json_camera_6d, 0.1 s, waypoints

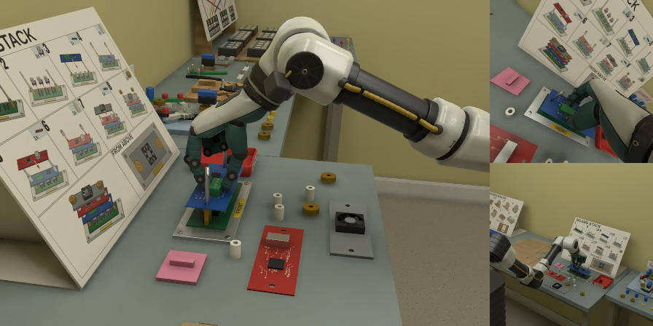R -42 25 730, -5 92 39, -99 -11 13, 11, tips 16 33 125, 24 59 126, 6 59 125, -11 43 56, -22 41 51. Base. Camera 372, 3 -92 -40
{"arm": {"position": [-0.042, 0.025, 0.730], "rotation": [-0.160, 0.383, -0.910, -0.986, -0.107, 0.128], "gripper": 0.011, "thumb": [0.016, 0.033, 0.125], "index": [0.024, 0.059, 0.126], "middle": [0.006, 0.059, 0.125], "ring": [-0.011, 0.043, 0.056], "little": [-0.022, 0.041, 0.051]}, "base": [0.000, 0.000, 0.000]}

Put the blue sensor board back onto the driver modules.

{"arm": {"position": [-0.042, 0.025, 0.730], "rotation": [-0.160, 0.386, -0.909, -0.987, -0.093, 0.134], "gripper": 0.015, "thumb": [0.016, 0.029, 0.125], "index": [0.024, 0.062, 0.126], "middle": [0.006, 0.062, 0.125], "ring": [-0.010, 0.042, 0.056], "little": [-0.022, 0.041, 0.051]}, "base": [0.000, 0.001, 0.000]}
